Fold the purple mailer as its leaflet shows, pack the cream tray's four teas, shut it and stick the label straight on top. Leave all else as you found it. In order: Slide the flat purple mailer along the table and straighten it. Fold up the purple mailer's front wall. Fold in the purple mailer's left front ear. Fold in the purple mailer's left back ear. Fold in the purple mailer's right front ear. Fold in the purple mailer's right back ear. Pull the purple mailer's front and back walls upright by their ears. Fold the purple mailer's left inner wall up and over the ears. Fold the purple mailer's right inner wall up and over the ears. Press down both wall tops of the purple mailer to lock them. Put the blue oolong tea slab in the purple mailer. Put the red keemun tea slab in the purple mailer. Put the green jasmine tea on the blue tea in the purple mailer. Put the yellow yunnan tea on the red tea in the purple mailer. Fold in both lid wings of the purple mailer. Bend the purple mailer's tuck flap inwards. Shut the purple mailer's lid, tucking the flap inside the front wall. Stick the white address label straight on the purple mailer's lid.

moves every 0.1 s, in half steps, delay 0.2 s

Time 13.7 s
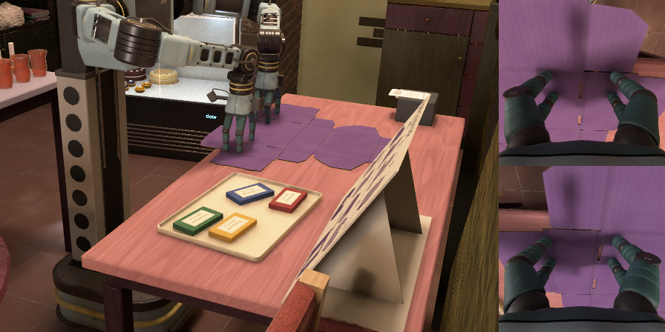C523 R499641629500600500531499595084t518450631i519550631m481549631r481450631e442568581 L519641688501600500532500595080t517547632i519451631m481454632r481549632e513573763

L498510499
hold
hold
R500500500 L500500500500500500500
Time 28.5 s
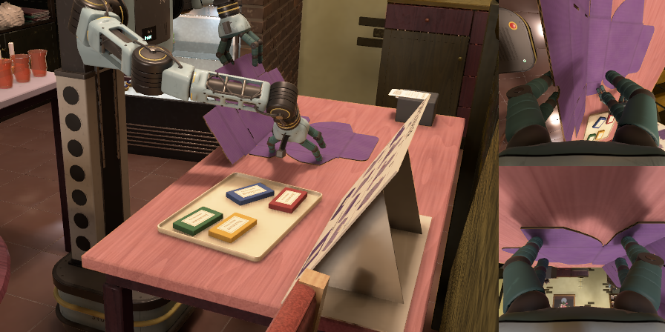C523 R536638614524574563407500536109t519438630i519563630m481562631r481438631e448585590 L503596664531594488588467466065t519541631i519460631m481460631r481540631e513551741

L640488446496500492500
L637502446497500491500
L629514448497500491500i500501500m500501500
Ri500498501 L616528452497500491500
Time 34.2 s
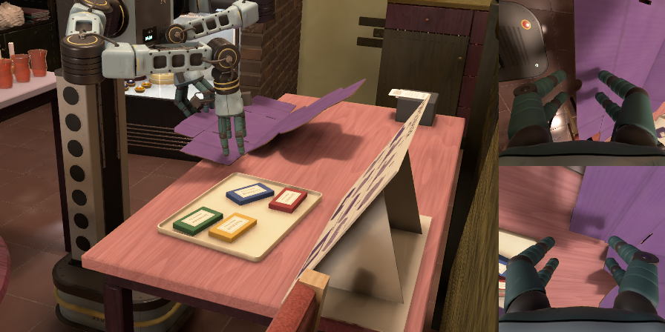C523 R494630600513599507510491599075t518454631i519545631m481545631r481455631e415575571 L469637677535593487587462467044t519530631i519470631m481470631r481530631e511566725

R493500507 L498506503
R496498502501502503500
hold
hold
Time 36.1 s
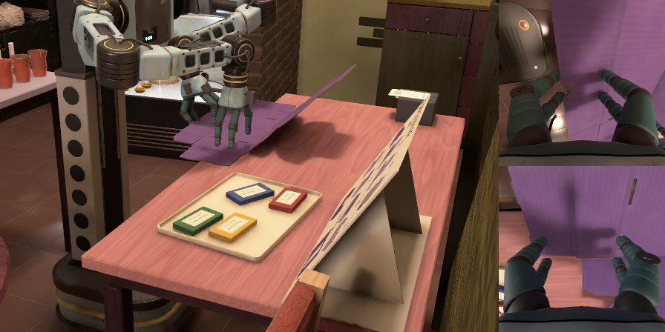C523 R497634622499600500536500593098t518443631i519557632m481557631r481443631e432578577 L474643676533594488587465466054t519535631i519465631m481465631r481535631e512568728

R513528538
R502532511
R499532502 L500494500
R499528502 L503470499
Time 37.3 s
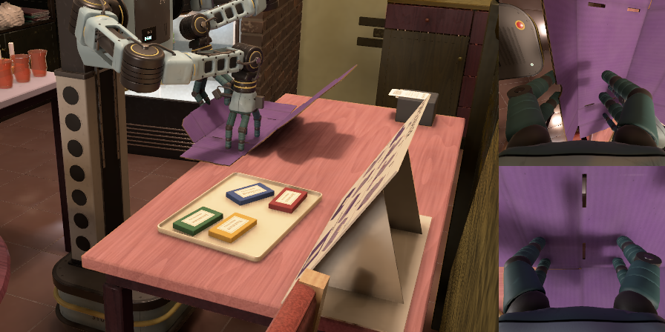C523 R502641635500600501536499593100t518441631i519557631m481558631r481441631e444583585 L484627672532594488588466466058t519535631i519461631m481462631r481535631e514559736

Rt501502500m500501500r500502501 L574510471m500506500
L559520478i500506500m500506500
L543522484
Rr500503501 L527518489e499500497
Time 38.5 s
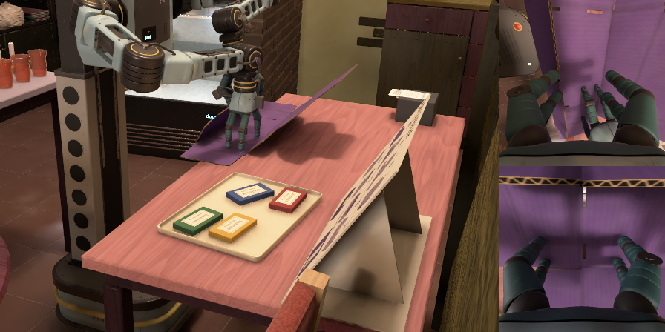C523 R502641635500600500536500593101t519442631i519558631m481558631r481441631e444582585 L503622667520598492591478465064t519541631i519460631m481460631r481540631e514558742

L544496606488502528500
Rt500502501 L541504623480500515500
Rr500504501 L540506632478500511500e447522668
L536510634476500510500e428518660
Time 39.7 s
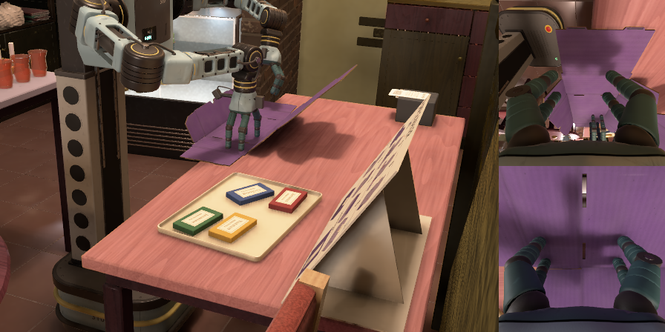C523 R502641635500600500536500593100t519442631i519558631m481558631r481441631e444583585 L516631719488594468593500463066t519541631i519459631m481459631r481541631e488568802

hold
hold
hold
L502502497
L503502495
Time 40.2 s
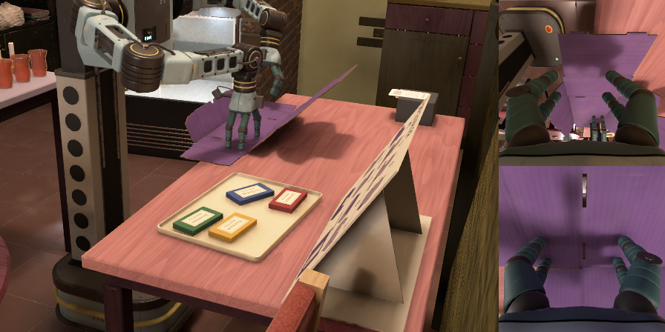C523 R502641635500600501536499593101t519442631i519559631m481558632r481442631e444583585 L516631720488594468593500463066t519541631i519459631m481459631r481541631e487568804

Rm500502499
Ri500500501
hold
hold
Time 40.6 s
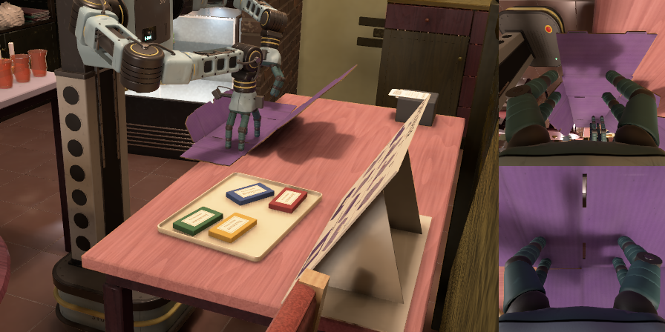C523 R502641635500600500536499593101t519442631i519559631m481558632r481442631e444583585 L516631719488594468593500463066t519541631i519459631m481459631r481541631e487568803

Ri500499500 L465522512
L430542520
L417540501
Rr500505502 L437522468
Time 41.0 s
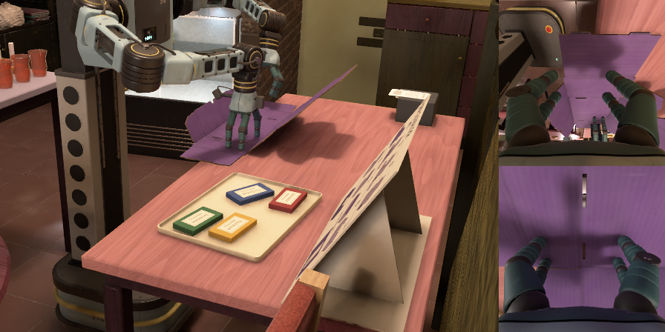C523 R502641635500600501536500593101t519442631i519559631m481558631r481442631e444583585 L513633720488594468593500463066t519541631i519459631m481459631r481541631e487568804

Ri500499500 L487508445
L533502435
L566500436e570502441
L574500435
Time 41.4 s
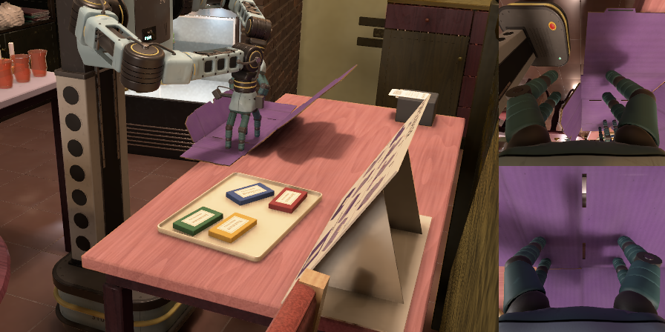C523 R502641635500600500536500593101t519442631i519559631m481558631r481442631e444583585 L505637715488594468593500463066t519541631i519459631m481459631r481541631e486570804

Rt500504500 L561496426m500501500
L539492412
Rr500505501 L505494406m500504500
L477498406
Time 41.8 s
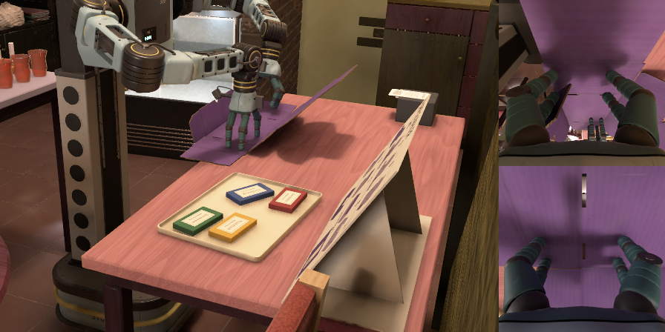C523 R502641635500600500536500593100t519442631i519558631m481558631r481442631e444583585 L516637704487594468593501463066t519541631i519459631m481456631r481541631e498570793

Rt500502501 L455504425
Ri500498500 L451506451m500503500
L481502504m500502500
Rt500501501i500498501 L522498552t500503500i500497500m500498500r500503500
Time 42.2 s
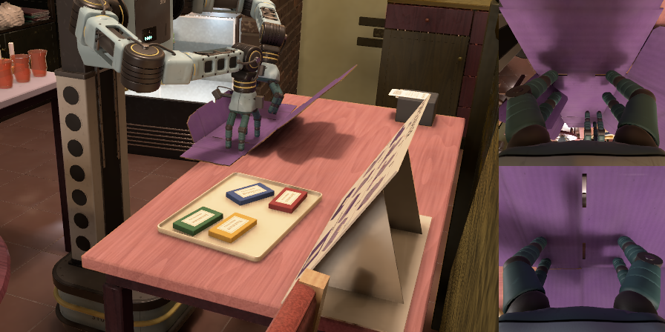C523 R502641635500600500536500593099t519443631i519559631m481558631r481442631e444583585 L512637689487594469593500463066t519541631i519459631m481460631r481541631e506571781

L560496593m500496500e457486572
L576500611m500495500
L583504609i500499500
Rt500501500 L587508589
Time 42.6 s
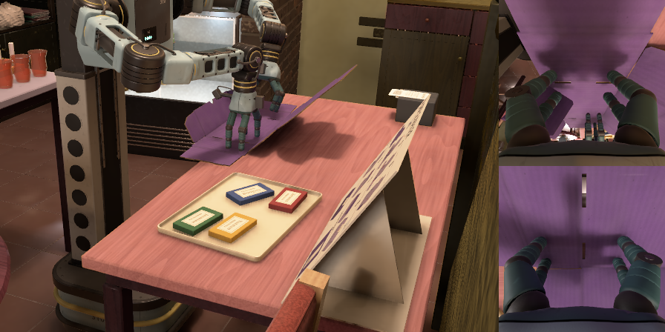C523 R502641635500600500536500593099t519443631i519558631m481558631r481442631e444583585 L516637698488594468593500463070t519543631i519457631m481459631r481543631e504571786

Rm500503500 L601508543
Rt500500501 L612506497
Rt500500501 L595504461
Ri500499500 L566502446e543504435
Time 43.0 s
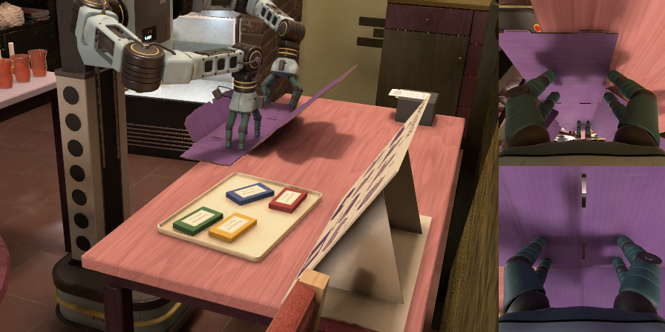C523 R502641635500600500536500593099t519443631i519558631m481558631r481442631e444583585 L532638711487594468593500463071t519544631i519457631m481457631r481544631e498570793

L522500447e528496456
L485498455
L446498480
Ri500500501m500504499 L423496502
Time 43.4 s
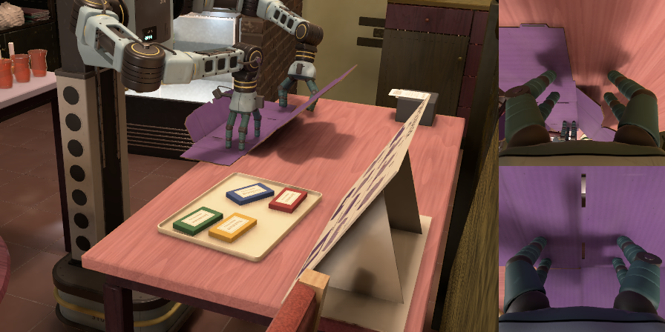C523 R502641635500600500536500593099t519442632i519557631m481557631r481442631e444582585 L542638704487594468593500463071t519544631i519457631m481457631r481544631e506571783

Rt500499500r500504501 L413494513
Ri500501500 L413492510t500502500i500497500m500497500r500501501
Rm500504499 L424486491r500501501
R497520498500500500500r500504501 L436482470t500505500i500494500m500494500r500505501
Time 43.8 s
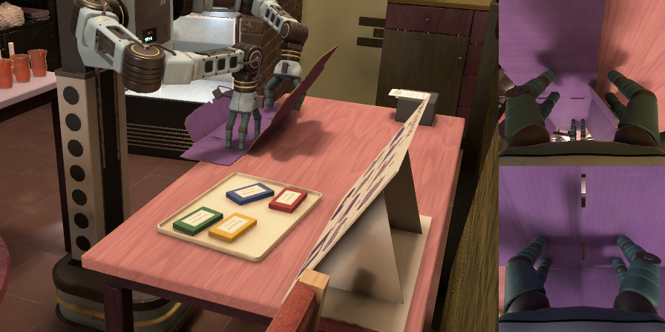C523 R502641635500600500536500593099t519442632i519558631m481558631r481442631e444583585 L532637703488594468593499464071t519544631i519457631m481457631r481545630e503571787

Rt500500499i500501500 L450486453502502501500t500512500i500488500m500488500r500512500
Rm500501500 L460494445504502501500r500513500
L468502441506502499500r500512499e531494451
L474506443507500497500t500505500i500494500m500493500r500510499
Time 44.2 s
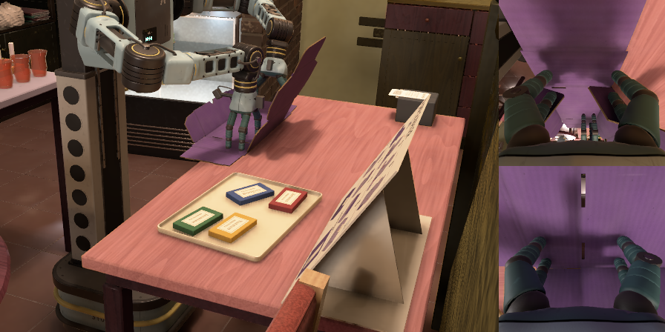C523 R502641635500600500536500593100t519442631i519558631m481560631r481442631e444583585 L519635699488594469593500464087t519552631i519449631m481449631r481553631e502570788

Rm500499500 L478510448511500495500t500510500i500489500m500486499r500514498
Ri500501500 L479512454516500494500m500486499r500512498
Rr500503501 L481514460520500492500m500487498r500509498
L483514464523500492500m500492498
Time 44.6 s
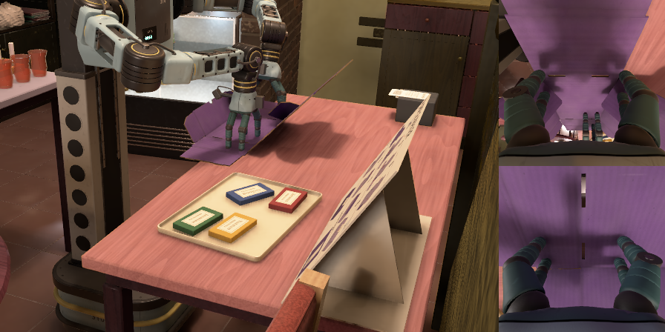C523 R502641635500600500536500593100t519442631i519558631m481560631r481442631e444583585 L515636690490596473593500464108t519563631i519438631m481438631r481568630e507570780

Rm500499500 L488512472524500490500r500500499
Rt500500501m500498501 L490510479521500490500t500494500i500506500m500507501r500489502
L496506492t500488500i500512500m500517502r500481503
L501504506501500498500t500488500m500517501r500482502
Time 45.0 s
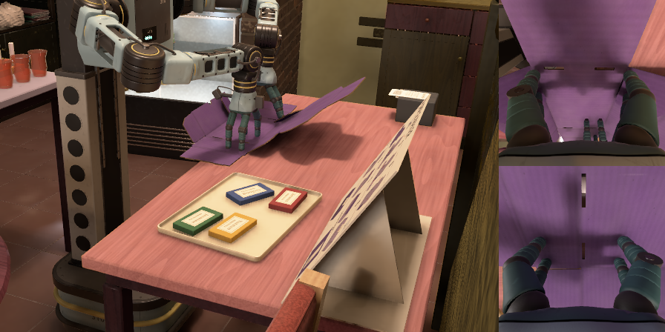C523 R502641635500600500536500593100t519442631i519558631m481560630r481443631e444583585 L512638685495599486593500464112t519566631i519434631m481428630r481574628e512569768

Ri500501501m500497501 L508502520493500503500t500489500i500511500r500486501
L513500531489500505500t500489500i500511500m500510499r500488500
L520498545487500505500t500489500i500511500m500510500r500488500
Rm500497500r500502501 L525496559485500507500t500489500i500511500m500511500r500489500
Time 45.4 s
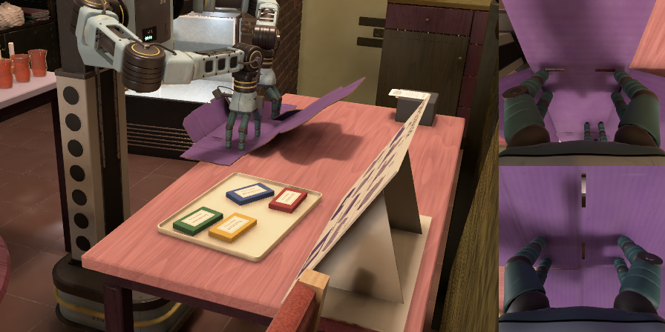C523 R502641635500600500536500593100t519442631i519558631m481560631r481443631e444583585 L513639686496599488593500464089t519552631i519446631m481446631r481554631e513569767

Rm500496501 L529492574485500507500t500496500i500510500m500511500r500489500
L531486578488494506500t500496500i500504500m500504500r500495500
L525470569497466505500t500497500i500504500m500504500r500495500
L518452551507432507500i500504500m500504500r500496500e471476548
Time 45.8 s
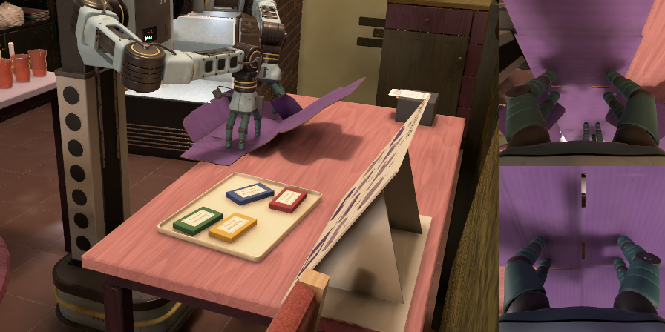C523 R502641635500600501536500593100t519442631i519558632m481558631r481442631e444583585 L517637697492597479593500464067t519541631i519459632m481458631r481541631e508570779

L509434536514408507500t500488498i500519497m500520497r500481497
L504426522519400508500t500507500i500494500m500494500r500507500
Ri500502499 L499436504519398508500t500521500i500478500m500479500r500522500
L494450481519396508500t500529500i500468500m500469500r500532500
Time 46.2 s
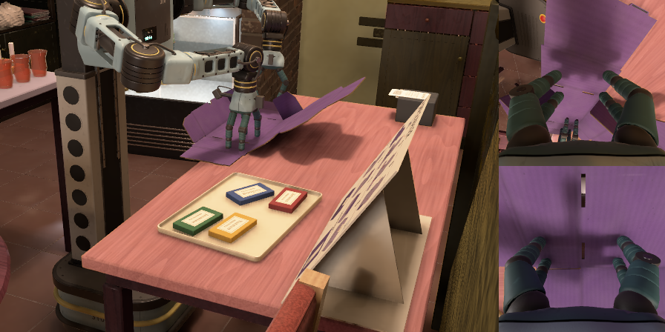C523 R502641635500600501536499593100t519442631i519557632m481558631r481442631e444583585 L520629706497598479600504502050t519534631i519468631m481467631r481532631e501567789

L487466452519396508500i500477499e541472434
L483474430519396508500m500488499r500512499
Rt500501500i500502500 L481482421519396508500
L480492428517402507500
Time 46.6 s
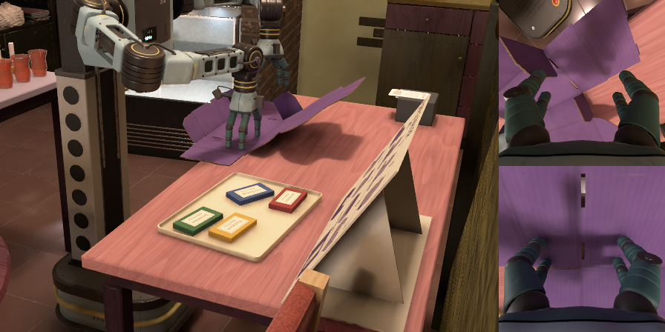C523 R502641635500600500536500593100t519441631i519558631m481558631r481442631e444583585 L519621703501599490580505560106t519562631i519440631m481440631r481560631e504563785

L485522448512430504500
Ri500502500 L488554468506462502500
L494590481
L495606489e506538480
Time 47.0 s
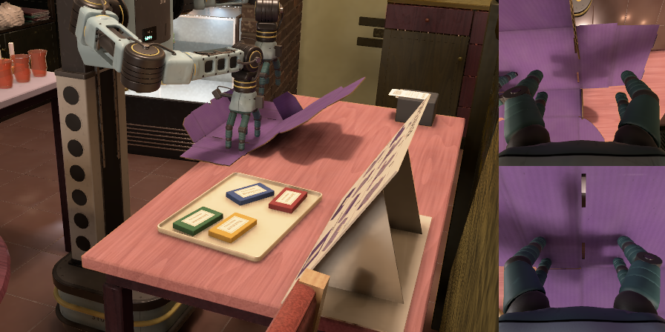C523 R502641635500600500536500593100t519442631i519558631m481558631r481442631e444583585 L516621691500600500539500592109t519563631i519437631m481437631r481563631e512560768

L497596493
L499572497
Rr500501502 L500548500
L500536500
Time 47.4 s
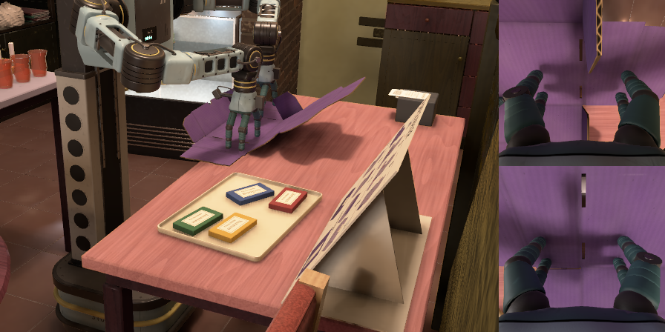C523 R502641635500600500536500593100t519442631i519558631m481558631r481442631e444583585 L515637690500600500537500593110t519563631i519437631m481437631r481563631e513566764

L498526499
Rr500501501 L500522500
Rm500497500r500501500 Lt500499501
hold
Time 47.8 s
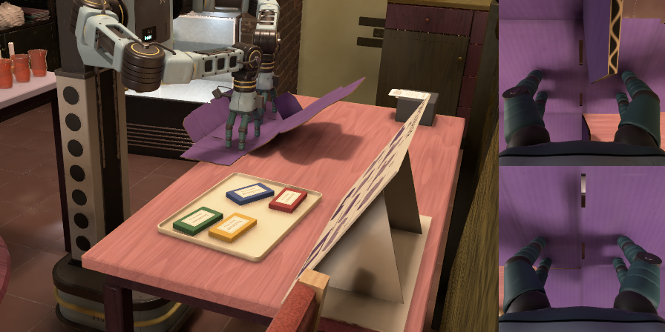C523 R502641635501600500536500593100t519442631i519558631m481558631r481442632e444583585 L515641690501600499537500593111t519564630i519437631m481437631r481564631e513568764

hold
R498504499t500496500i500506499m500502501r500497500 Lt499499501r500498501
R498488499i500507499m500503501r500496500
R498470499t500495500m500504501r500495500 Lt499498501
R499458497502506501500t500506500i500495501m500494500r500504500
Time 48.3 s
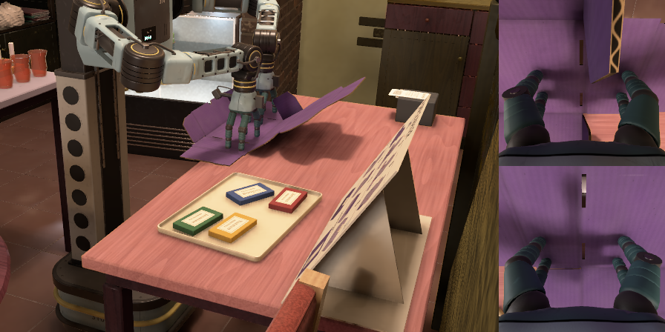C523 R501641635500600500536500593104t519440631i519560631m481558631r481442632e444583585 L515641689500600500537500593111t519564631i519437631m481437631r481564631e513569763

R495466489508534503500t500512500i500487501m500490500r500510500
R489484480516568509500 Li500499500r500497501
R475500463522594510500t500511500i500488500m500491499r500510499 Lt499497501i500499501r500497502
R462506449524604512500t500511500i500489500m500491499r500510499
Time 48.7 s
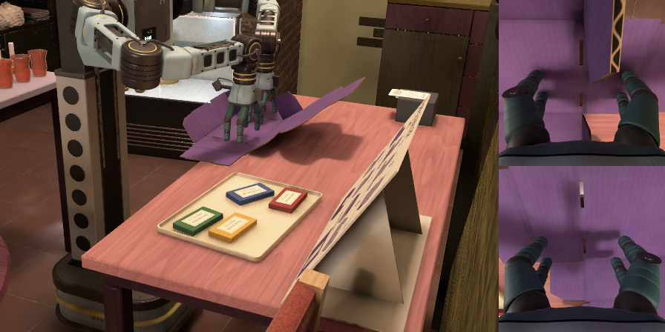C523 R501635635499600503546498589094t519446631i519556631m481553632r481445632e444581584 L515641689500600500537500593111t519564631i519437631m481437631r481564631e513569764

R448508437524608512500t500505500i500489500m500491500r500510500e399500449 Li500499501
R439508431524608512500t500504500i500496500m500496500r500504500e386488450 Lr500497501
R433508432524608512500t500502500i500496500m500496500r500504500 Lt500497501m500500501r500496501
R429508441525608513500t500507500i500491500m500490500r500510500
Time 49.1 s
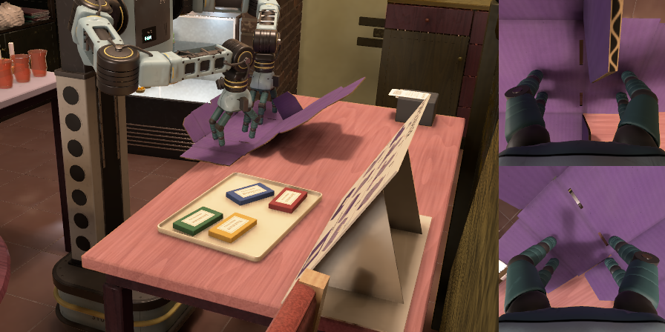C523 R494636626499598518589493545071t519457631i519544631m481544631r481456631e432583578 L515641689500600500537500593110t518564631i519437632m481437631r481564631e513568764

R429506458524602512500t500520497i500470495m500470495r500530495
R426504478522592510500t500506499i500492499m500492499r500508499
R403502506514562507500t500495500i500506500m500507500r500493500 Li500499499
R388502532
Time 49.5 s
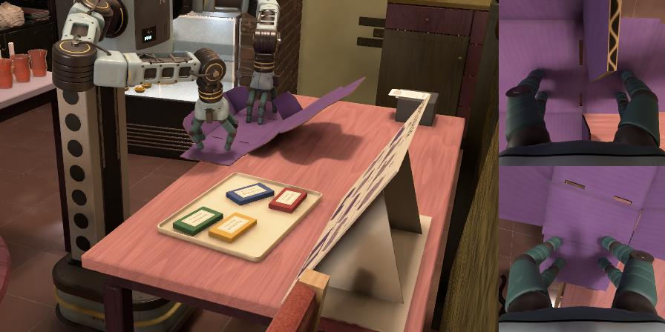C523 R482637617508595530598497483044t519469630i519529631m481528630r481472630e410579571 L515641689500600499537501593110t519564631i519437632m481437632r481564631e513568764

R411500555 Lt499496501i500498499r500495501
R456500567 Lm500501499
R519500550
R565502526 Lt500496502
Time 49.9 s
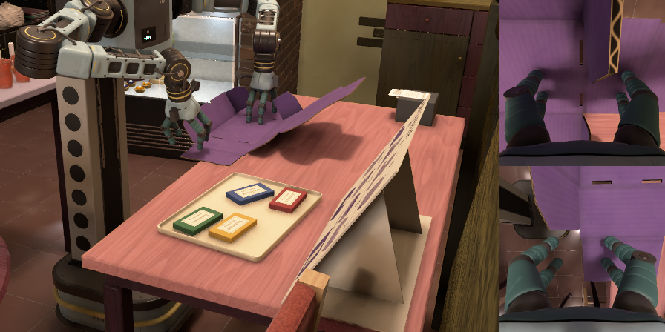C523 R467637621513594532593500463063t519460631i519539631m481539631r481461631e392573571 L515641689500600499537500593111t518564631i519437631m481437632r481564631e513569764

R597502501 Lr500496502
R607500494e596532506 Li500499500
R601492512 L500522500m500501501
R590484538 Lr500495502
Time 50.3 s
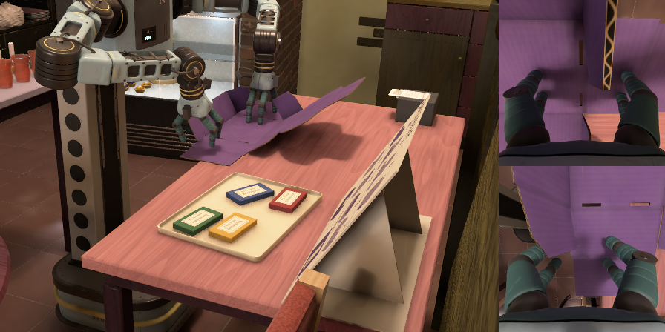C523 R476637626512594532593501463066t519459631i519540631m481540631r481459631e402578570 L515641689500600500537500593111t519564631i519437631m481437630r481563631e513568764

R570488568 Lm500501501
R548496585 Lt500495501
R521506575
R496508544t500495500i500507500m500507500r500494500
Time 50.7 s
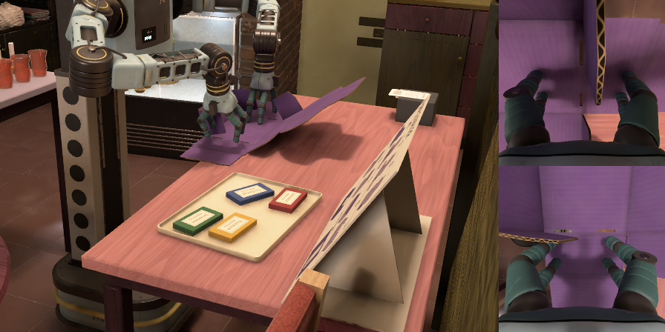C523 R490635633511594532593501464066t518458631i519541631m481541631r481459631e418582573 L515641689500600500537500593111t519564631i519437631m481437631r481564631e513568764

R479502474t500491500i500508500m500508500r500492500 Lm500502501
R473496406t500490500
R475500361t500492500 Lr500495502
R484510350t500497500
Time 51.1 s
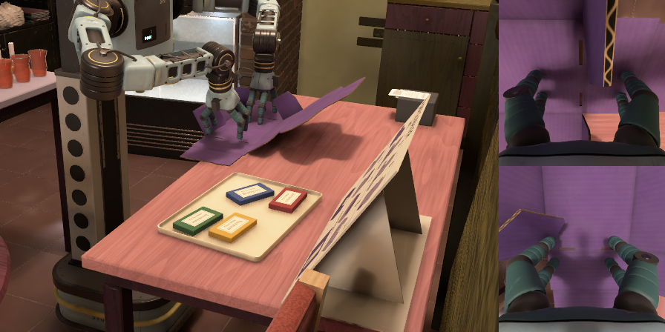C523 R490636637512594532593501464076t518454631i519546631m481546631r481454631e423585575 L515641690500600500537500593111t519563631i519436631m481436631r481563631e513568763

R516514372t500501500
R552514400 Lr500494502
R591510425t500502500e567508512
R614506445
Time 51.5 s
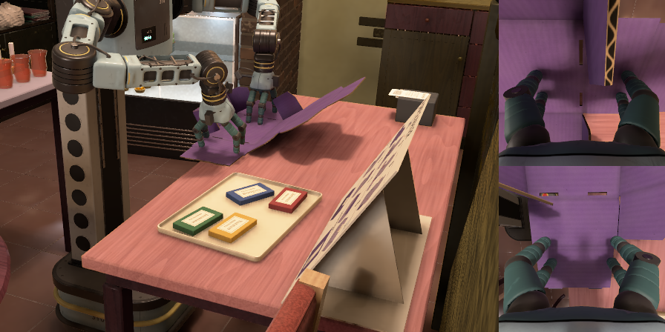C523 R489637614512594533593501464083t518449631i519548631m481548631r481451631e410580571 L515641689500600500537500593110t519563631i519437631m481437631r481564631e513568764

R601504487t500501500 Lt499496502
R570502529 Lm500503501
R513500551 Li500499500
R466498552 Lt499495502i500499500
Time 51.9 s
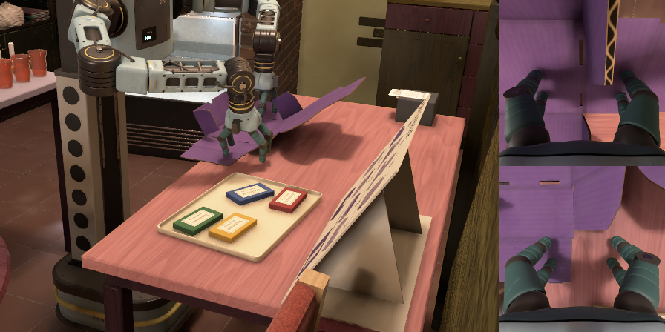C523 R506638607511594533593501464081t518451631i519548631m481548631r481451631e423582574 L515641689500600500537500593111t519563631i519437631m481437631r481564631e513568764

R433498548
R419498546t500498500i500503500m500503500r500497500 Li500499500
R426492554 Li500499500r500493502
R443484561t500494500i500504500m500507500r500494500
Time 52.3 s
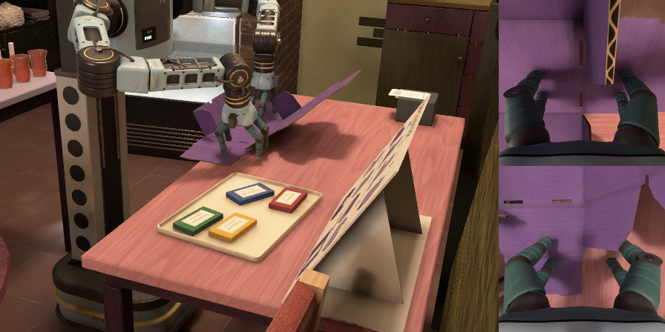C523 R500638615513594532593500463084t518451631i519551631m481548631r481451631e422583574 L515641689500600500537500593110t519563631i519437631m481437631r481564631e513568763

R469480566t500493500i500506500m500507500r500493500
R492482568i500506500
R510490570498498503500i500505500e546502510
R519502567493500503500t500494500i500508500m500506500r500494500e561506518 Lt499495501
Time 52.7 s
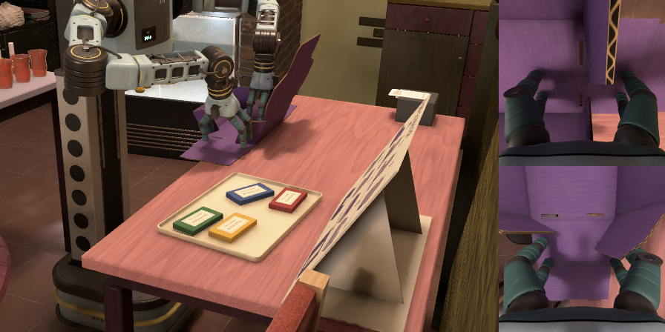C523 R491635625513594532593500463095t518445631i519556631m481555631r481445631e416582572 L515641689500600500537500593110t519563631i519437631m481437631r481563631e513568764

R520510563491500503500t500489500i500512499m500510500r500490500e563510522 Li500499500
R520514555489500505500t500489499i500511499
R517514549485498507500t501491499i500507499 Li500499500m500503502
R515516542482498509500 Li500500499
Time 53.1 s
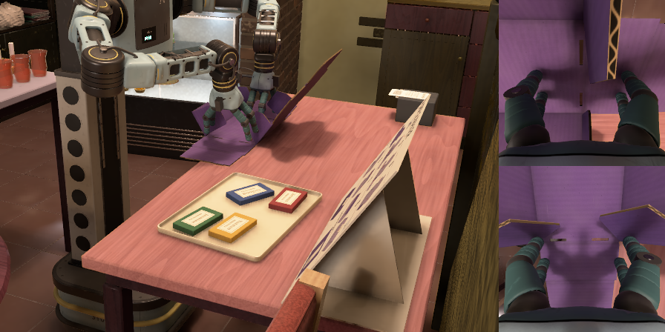C523 R493635636511595528593500463112t518436632i519567630m481562631r481437632e424583575 L515641689500600500537500593110t518563631i519437631m481437631r481563631e513568764

R513516534479498510500i500500501 Li500500499
R512514528477500508500t500507501i500491502m500494500r500506500 Li500501500
R509510518481500506500t500516501i500482502m500488500r500512500 Li500500501
R504506508487500505500 Lt500495502i500500501m500504501
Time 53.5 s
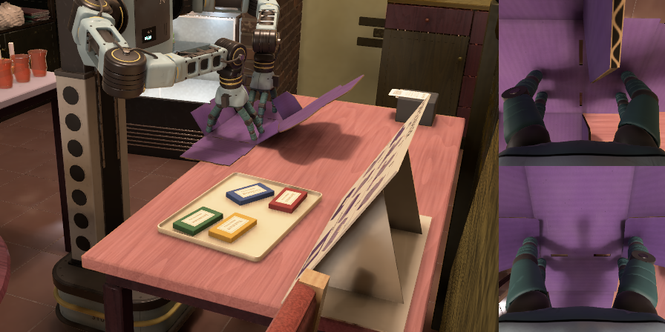C523 R495637643506598518593501464112t519430631i519572629m481566631r481434631e435585580 L515641690501600500537500593110t518563631i519437630m481436631r481563631e513568764

R497502493497500501500t500510499m500490499r500510499
R492502480506500499500t500509499i500490499m500490499r500510499
R487500466511500495500t500510500i500490500m500489500r500511500
R483498454513500495500t500511500i500489500m500488500r500512500
